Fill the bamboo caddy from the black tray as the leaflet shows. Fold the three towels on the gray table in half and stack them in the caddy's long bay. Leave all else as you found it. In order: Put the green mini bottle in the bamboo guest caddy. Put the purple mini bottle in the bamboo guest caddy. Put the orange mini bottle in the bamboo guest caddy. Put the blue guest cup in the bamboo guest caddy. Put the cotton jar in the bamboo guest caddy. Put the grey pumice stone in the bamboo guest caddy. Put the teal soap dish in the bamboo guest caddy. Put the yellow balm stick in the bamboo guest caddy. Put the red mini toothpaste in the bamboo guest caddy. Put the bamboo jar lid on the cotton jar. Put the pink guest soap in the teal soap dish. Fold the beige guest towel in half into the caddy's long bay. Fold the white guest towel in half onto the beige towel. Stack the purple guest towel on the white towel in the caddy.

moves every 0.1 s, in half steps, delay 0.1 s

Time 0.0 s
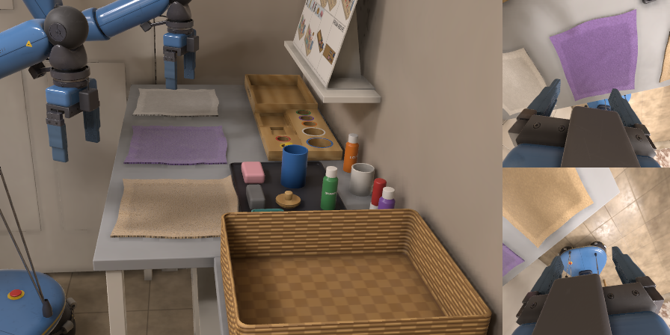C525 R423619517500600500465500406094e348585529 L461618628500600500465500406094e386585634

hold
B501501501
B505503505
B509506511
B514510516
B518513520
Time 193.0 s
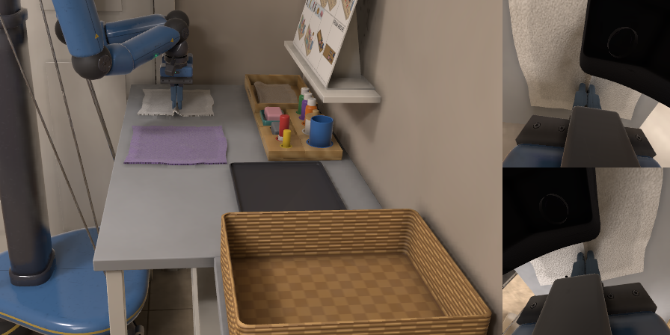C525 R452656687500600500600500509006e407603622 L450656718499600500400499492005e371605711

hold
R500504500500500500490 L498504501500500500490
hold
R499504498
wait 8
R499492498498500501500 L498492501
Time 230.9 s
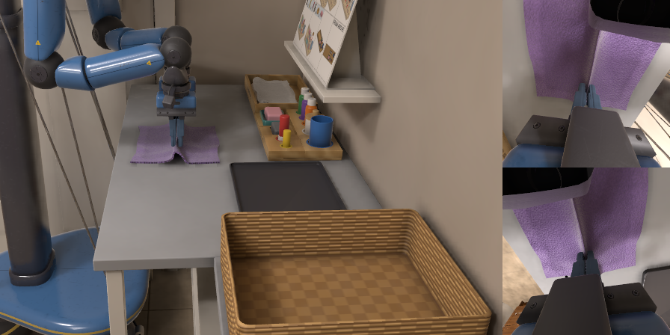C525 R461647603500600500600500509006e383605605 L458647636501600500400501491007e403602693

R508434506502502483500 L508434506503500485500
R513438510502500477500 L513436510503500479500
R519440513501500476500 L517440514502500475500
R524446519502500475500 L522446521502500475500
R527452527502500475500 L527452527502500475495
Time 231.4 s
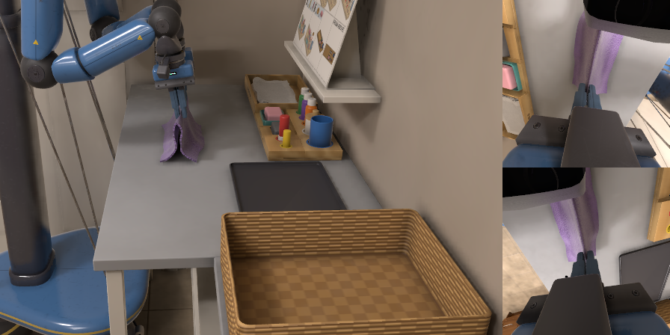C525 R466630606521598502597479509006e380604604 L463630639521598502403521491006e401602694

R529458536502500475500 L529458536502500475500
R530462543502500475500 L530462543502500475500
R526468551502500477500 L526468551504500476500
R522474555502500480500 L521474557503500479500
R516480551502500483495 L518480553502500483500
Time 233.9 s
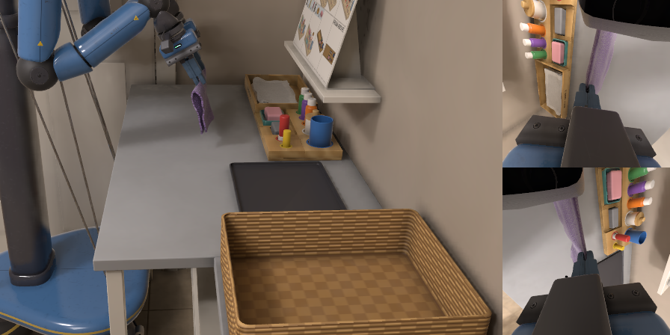C525 R475617626549587505587450508004e380604599 L472618660550587505414550493004e392605705

hold
hold
hold
hold
hold
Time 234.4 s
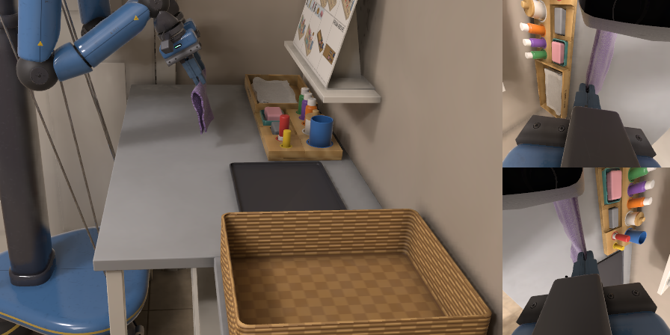C525 R475617626549587505587450508004e380604599 L472618660550587505414550493004e392605705

hold
hold
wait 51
R502498519 L502498519
R503496539500500497500 L503496539500500497500
R507494559501500494500 L506494560501498494500
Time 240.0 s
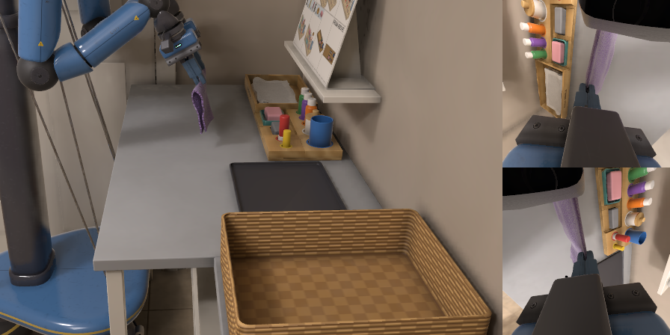C525 R475617629550587505586450508004e382605599 L472617662550587505414550493004e390605707

R507492575499500493500 L508492576499498493500
R508490582499500493500 L509490583499500493500
R508492582501500494500 L509490583502500493500
R509492580502500493500 L509492580502500493500
R511492579501500492500 L509492580502498493500
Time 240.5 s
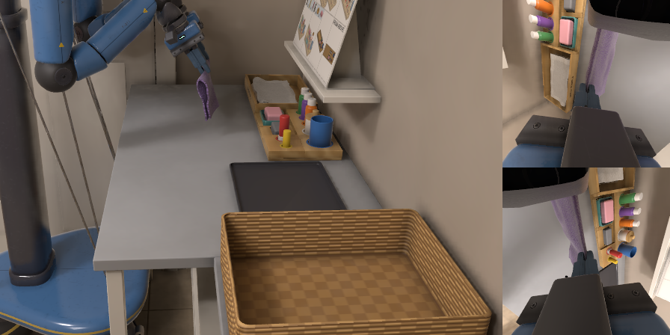C525 R478615650555584504583445507004e393606603 L475615683554584504417555493004e380606714

R512492581501500492500 L509492580502498493500
R515492581501500492500 L512490581502498490500
R524492579500500490500 L522490580501500489500
R531490575501500489500 L532490577503500487500
R537490573503500487500 L537490576501498486500
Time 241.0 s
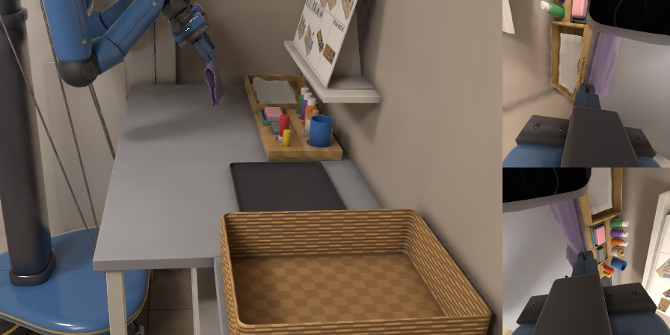C525 R481613670560580504579439507004e402605613 L478613703560580505420560493004e374605714

R540490573501500486500 L538490575501498486500
R543490571500500484500 L541490572503500485500
R549490566502500483500 L547490567503500485500
R562490553503498485500 L557490554503498485500
R573492538501498486500 L570492541501498486500
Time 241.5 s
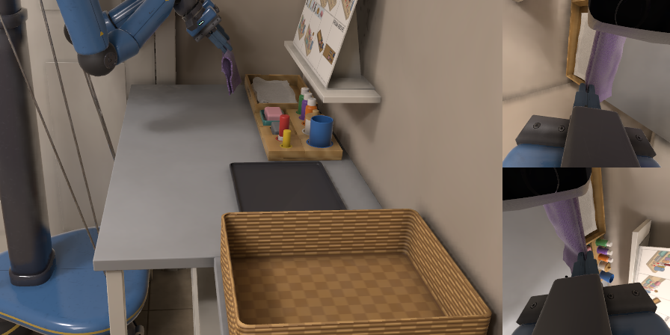C525 R494611692571570505570429506004e412601629 L491611725571571506430571493004e381606711

R580494528501500486500 L577494530501500486500
R582494524501500486500 L580494525503500487500
R583496519500500487500 L580498522503500487500
R584500514501500489500 L579500518501500489500
R584506508502500490500 L580506512501500489500
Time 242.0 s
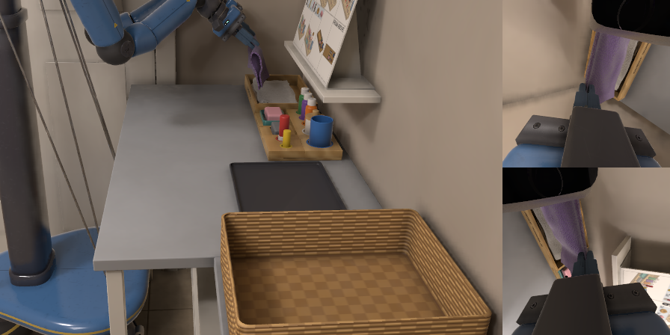C525 R516609699579561506561421506004e422595637 L513610733578562507438579494004e397605714

R583512504501500492500 L580510506501500492500
R582518502501500494500 L579518505501498494500
R578522500 L576522505
R567526499500500497500 L562526503
R551526499 L545526502
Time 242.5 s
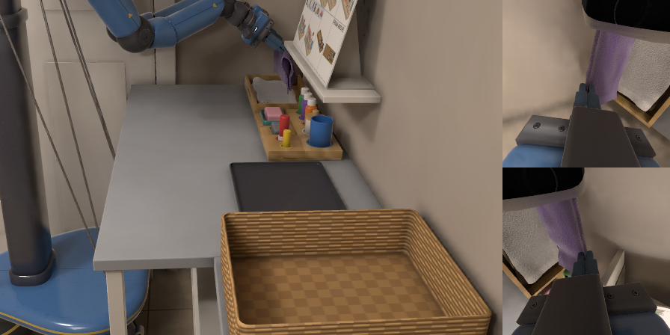C525 R538614702581558507557418505004e434588642 L535614735581558507443582494004e412601717

R534522498 L531522500
R522516495 L518516500
R512510495 L507508499
L502502499
hold
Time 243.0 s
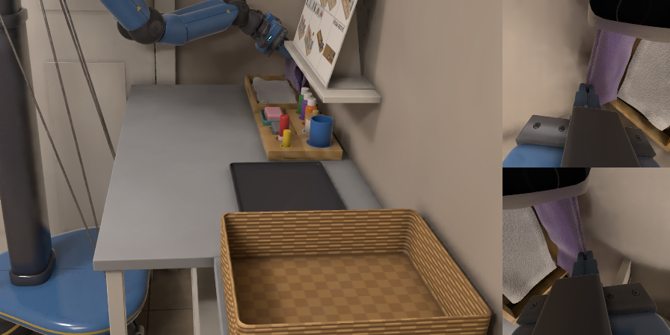C525 R545619702582557507557418505004e438585644 L541619736581558507443582494004e416600717

hold
hold
hold
L498500501
hold
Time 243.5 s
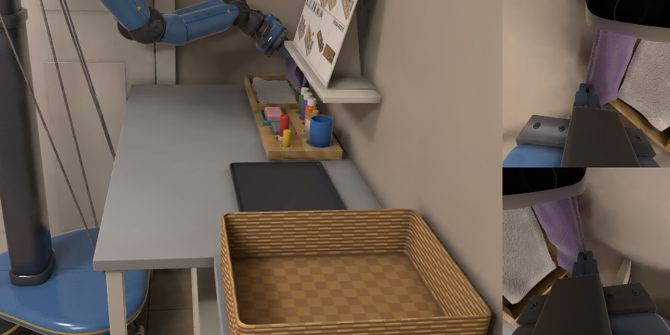C525 R545619702582557507557418505004e438585644 L541619736581558507442582494004e416600717

hold
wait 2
R500506497 L504504502502500499500
R502512499 L508510501
R504514499500500500500 L510512500
R504512499 L508512501
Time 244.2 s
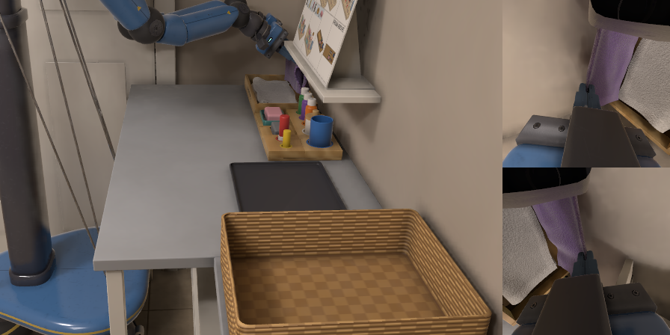C525 R545621702582557507557418505004e438584644 L542621736581558507443582495004e417600717

R499514498 L501512502
R493514498500500500500 L493514501
R483518498499500506500 L483518498501500504500
R476520496499500511500 L475520498500500510500
R473520496497500513500 L472520497499500511500
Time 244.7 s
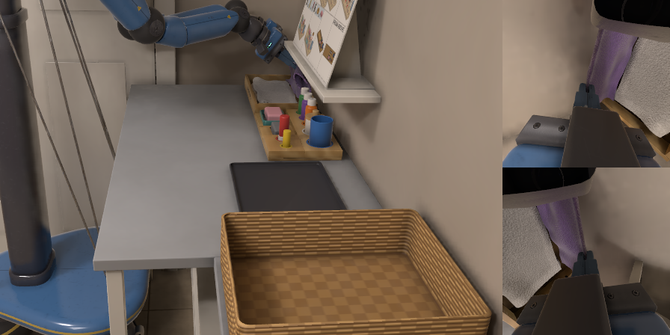C525 R543625702580560507560420506004e437585643 L541625735580560507441580495004e415600717

R475520498497500513500 L472522500497500513500
R473522499500502513500 L472522500499500514500
R472522497499502514500 L473522499499500514500
R473522496499500514500 L475522498499500514500
R476524496500500516500 L473524499500500516500
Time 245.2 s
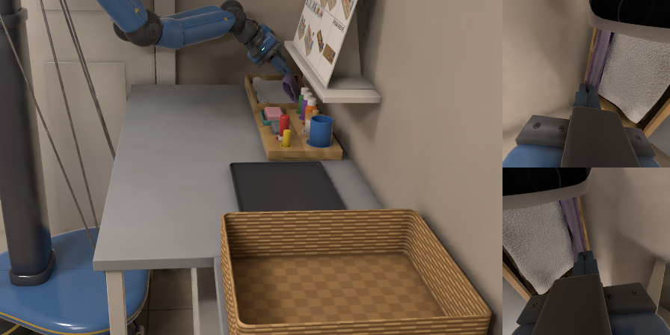C525 R536631701572570506569428506004e435587643 L533631735572569506431572494004e413601717

R476524496498500517500 L475524498500500516500
R476522496497500515500 L476522499500500516500
R477522498497500515500 L476522499498500517500
R477524498498500517500 L476522499498500517500
R479518497498500517500 L479518499498500517500
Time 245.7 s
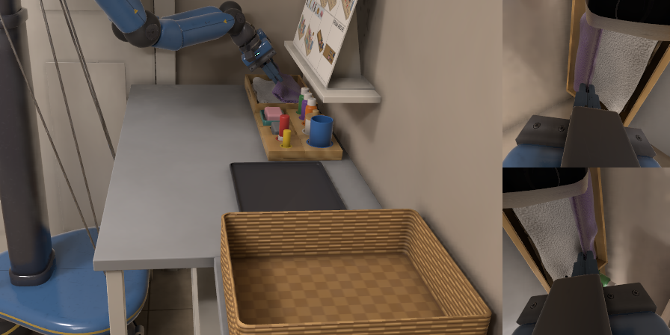C525 R529638701561579505579439507004e435587643 L526638734561579505421561493004e412601717

R481514495498500517500 L480516498498498517500
R482512497498502520500 L480514498500498518500
R482512497498500520500 L482512500500500518500
R483512498498500520500 L482512500498500520500
R483512498498500520500 L482512500498500520500
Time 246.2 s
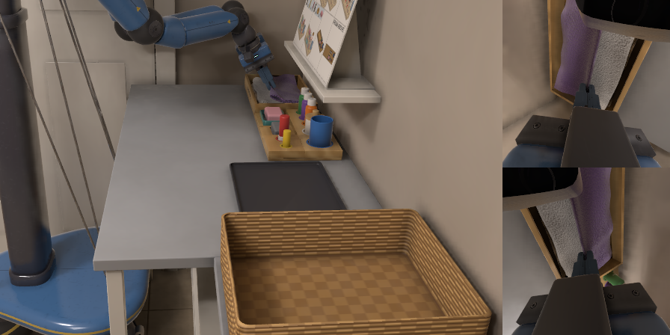C525 R524642700548588504587452508004e437585644 L521642734549587504413549492004e414601717

R485510497498500517500 L484510500500500518500
R487510497498500517500 L487510500500500518500
R490510498498500517500 L490508500498500517500
R490508498498500517500 L492508499498500517500
R490508498498502517500 L490510500500500518500
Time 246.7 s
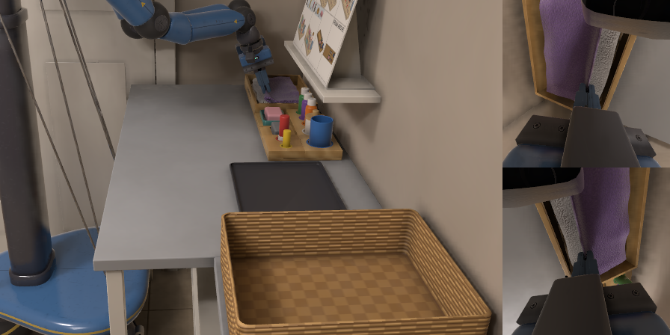C525 R520645700532595503594468509004e442580646 L517645733532595503406532492004e421598718

R490508498498502517500 L490508500500500516500
L493504501500500510500
R497502500498500504500 L497500500
R499500498
hold
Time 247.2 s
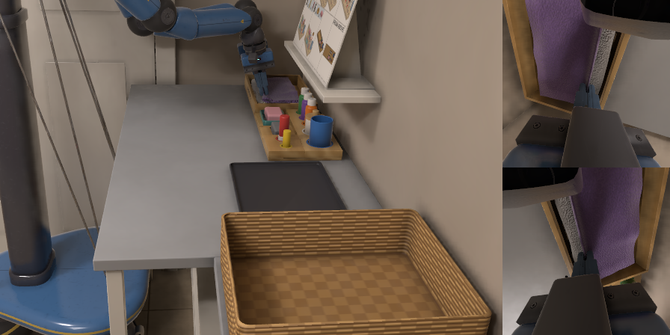C525 R519647700523597502597477508004e445577647 L516646733523597502403523492004e423597718

hold
R499500498501500492500 L498500501501500492500
R497500500502500483500 L497500500502500483500
R494498499501500479500 L494498499502500480500
R494498499501500479500 L494498499501500479500
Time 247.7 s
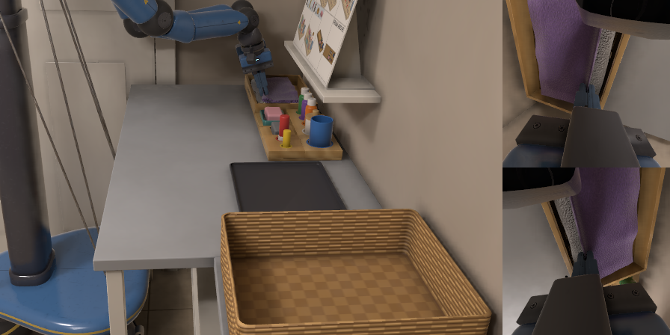C525 R519646700531595503595469508004e440583645 L515647733531595503405531492004e417599718

R497498500502498477500 L496498501501498479500
R497498500502498477500 L496498501501498479500
R497498500502500477500 L497498500503500479500
R497498500502500480500 L497498500502500480500
R497498500501500489500 L497498500500500487500
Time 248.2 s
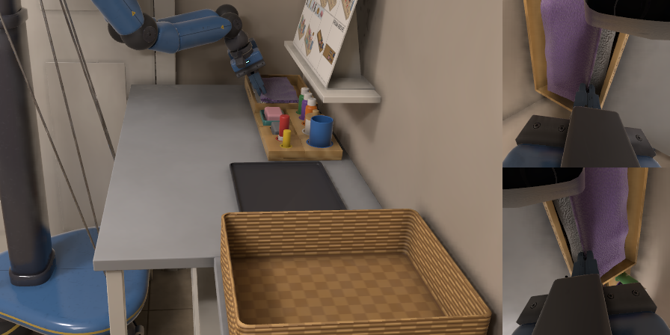C525 R517646700549587505586450508004e431590641 L514646733549587504413549492004e406603716

L498498501501500494500
L500500500
hold
hold
hold
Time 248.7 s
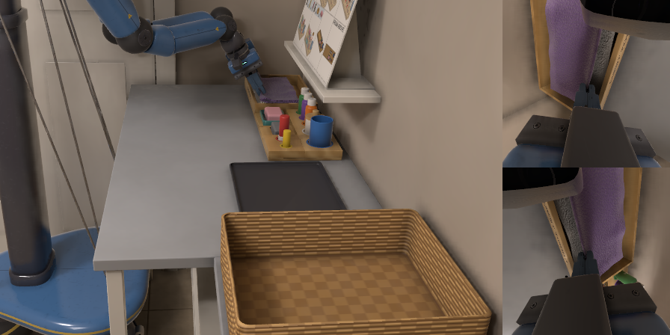C525 R517646700552585505585448508004e430590640 L514646733552585504415552492004e405603716

R500498500500500497512 L500498500500500500512
L500498500502500499500
R500498500 L500498500
hold
hold
